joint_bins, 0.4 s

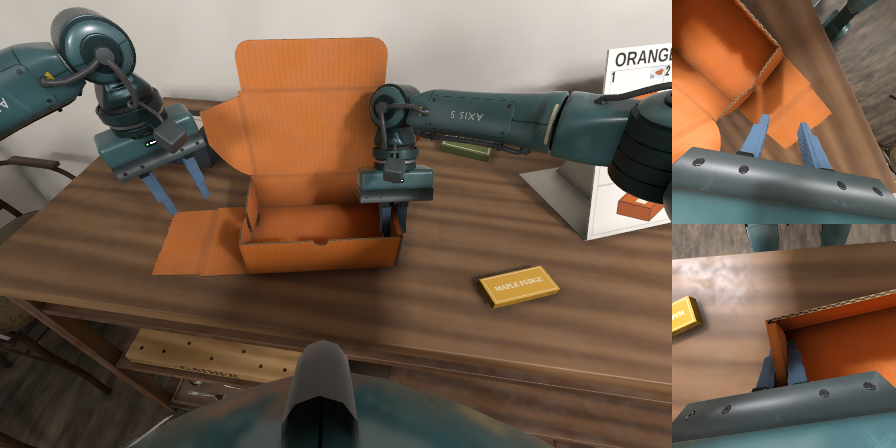R joints 88 20 -102 70 -67 96 -132, 452 -107 27, -46 -1 -89, -3 100 0, 10. L joints 79 47 -69 99 -92 98 -95, 474 206 114, 1 -11 -99, -55 83 -10, 40. Torso joints 333. Base. Head -2 47. Camera 105 -2 441, 68 -2 -73, -3 -100 0

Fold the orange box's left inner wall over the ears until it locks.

128 128 128 128 128 128 128 21 120 147 127 119 123 120 14 94 128 128 128 128 128 128
